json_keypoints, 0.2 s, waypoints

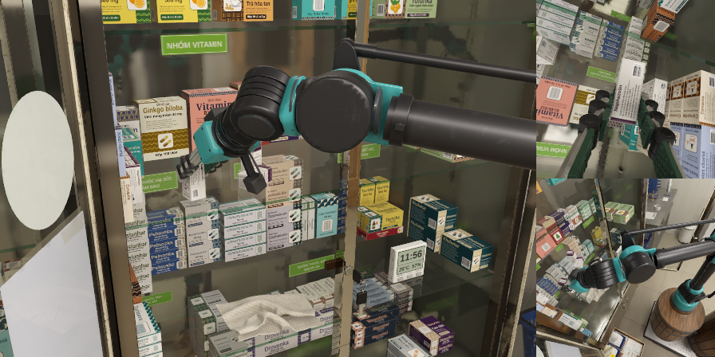R 783 364 386, 81 14 -57, -17 99 0, 28. Camera -4 597 654, 85 -40 -33, -43 -90 0
{"arm": {"points": [686.1, 346.9, 455.3, 787.2, 339.8, 386.5, 778.9, 387.4, 386.4]}}

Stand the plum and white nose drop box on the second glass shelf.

{"arm": {"points": [728.9, 345.0, 450.6, 830.4, 342.8, 382.9, 821.7, 386.0, 382.9]}}
